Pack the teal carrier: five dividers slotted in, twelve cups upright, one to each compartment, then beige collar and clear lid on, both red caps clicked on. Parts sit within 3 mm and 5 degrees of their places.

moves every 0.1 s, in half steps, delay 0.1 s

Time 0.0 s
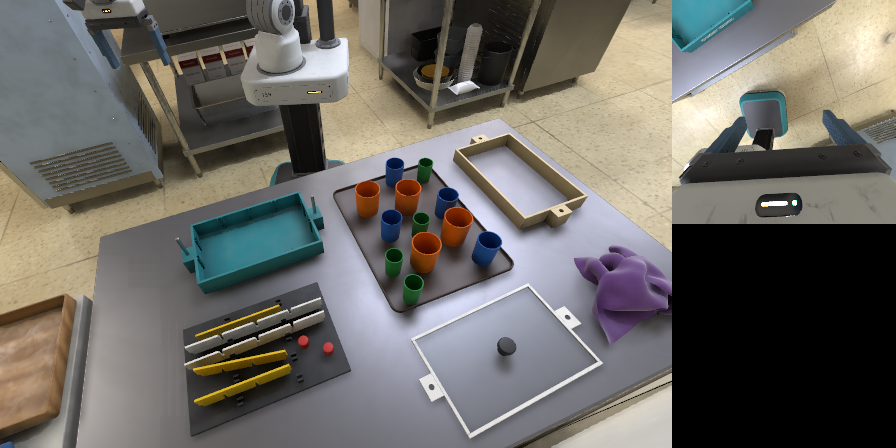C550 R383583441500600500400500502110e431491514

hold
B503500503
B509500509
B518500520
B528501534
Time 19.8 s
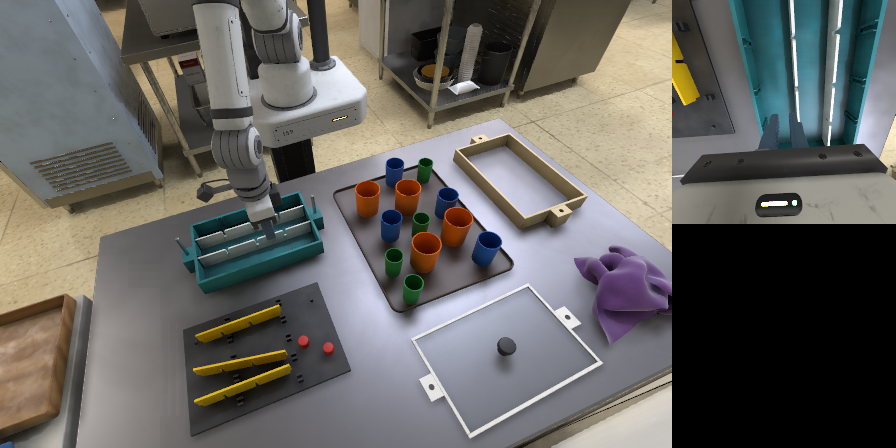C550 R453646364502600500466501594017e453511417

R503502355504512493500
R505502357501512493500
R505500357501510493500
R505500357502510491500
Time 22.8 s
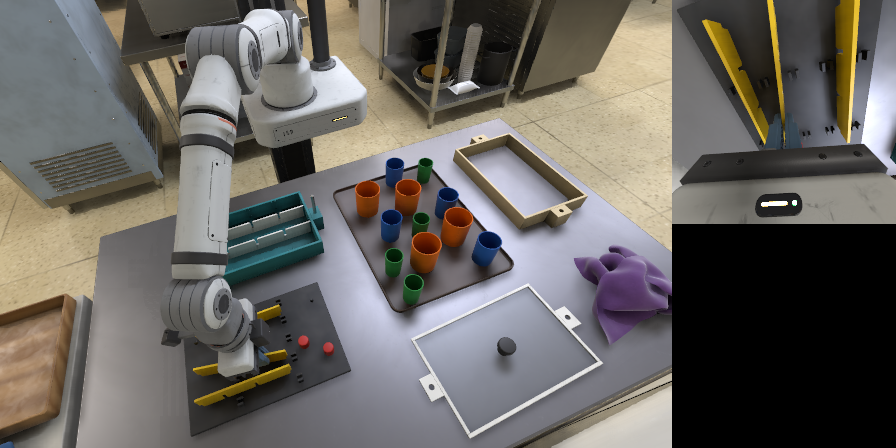C550 R456658302514599503482500598003e450560385

R502428537500522500500
R506432575500542500500
R509450607500562500500
R510474627500574500500
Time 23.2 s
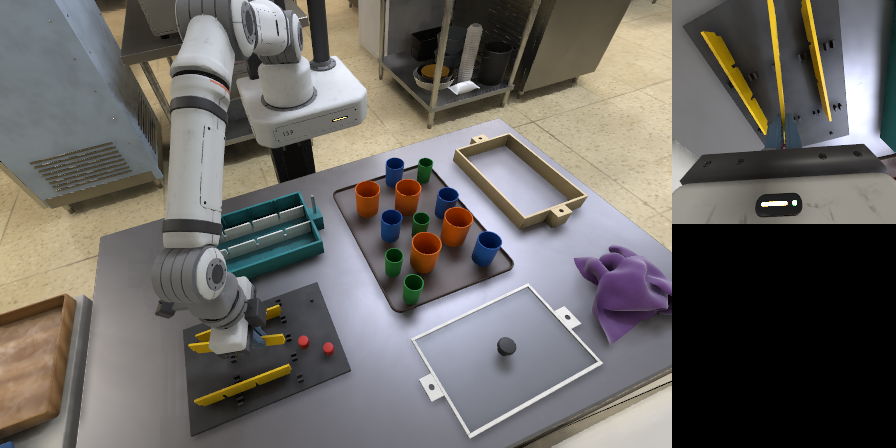C550 R456647309514599500496500600003e451544391

R510494635503578500500
R510498635503578500500
R509500637503578500500
R509500637500578500500
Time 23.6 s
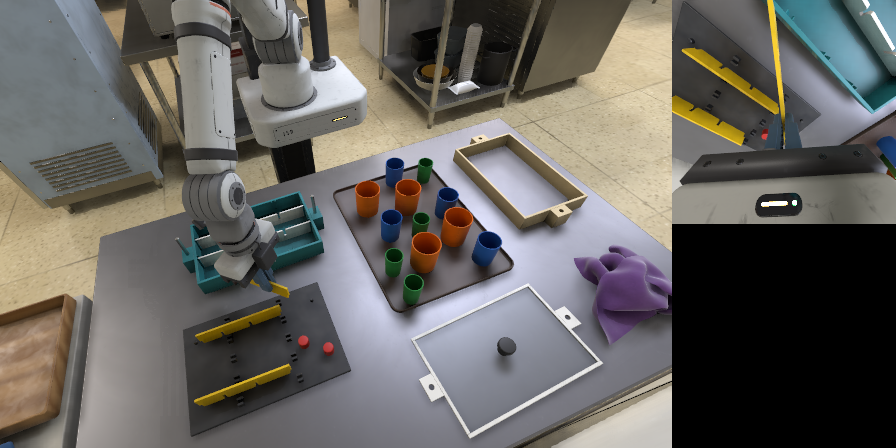C550 R458644335512599493547500588003e452521406

R509500634500576500500
R508500623501572499500
R507508595503556500500
R504514565503538500500
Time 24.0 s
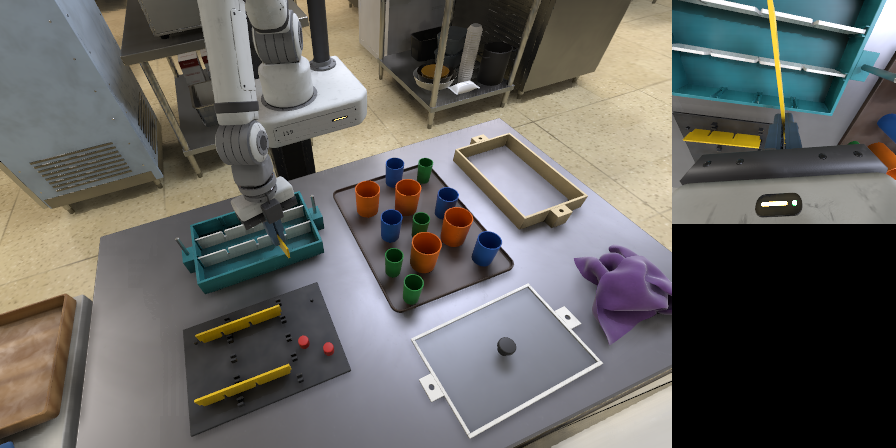C550 R459644361508599487585500552003e455508420

R503512532503520500500
hold
hold
hold
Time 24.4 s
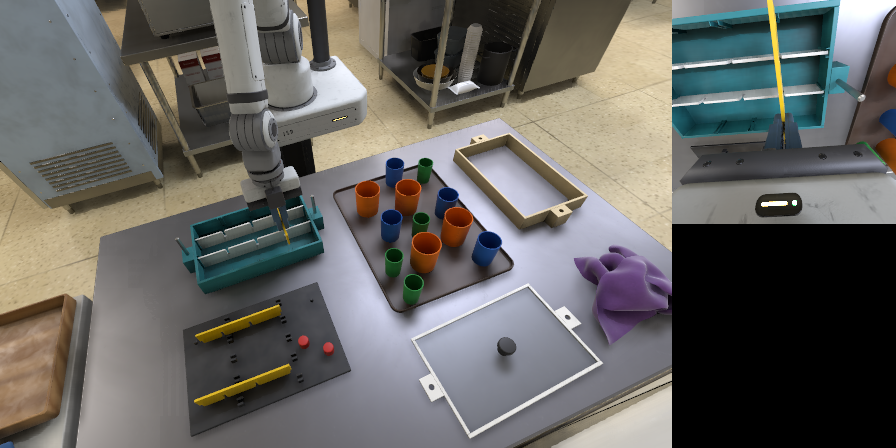C550 R460645370505599487593500536003e456506423

R500512500507500504500
R500522500513500506500
R501530499512498505500
R500528497
